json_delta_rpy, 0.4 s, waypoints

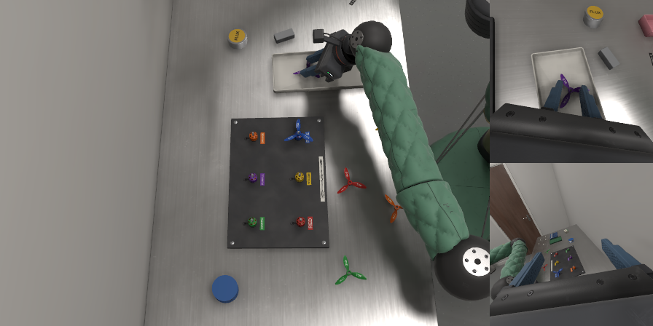R 460 -653 328, 81 57 -14, 57 -82 -4, 110. L 401 -502 25, 25 -60 -76, -92 -39 0, 33. Camera 989 9 1178, -23 -34 -91, -72 69 -8

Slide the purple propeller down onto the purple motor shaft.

{"right": {"position": {"x": -0.1, "y": 0.0, "z": 0.0}, "rotation": {"roll": 0.0, "pitch": -0.1, "yaw": 0.0}}, "left": {"position": {"x": -0.3, "y": -0.3, "z": -4.4}, "grip": 0.21}}
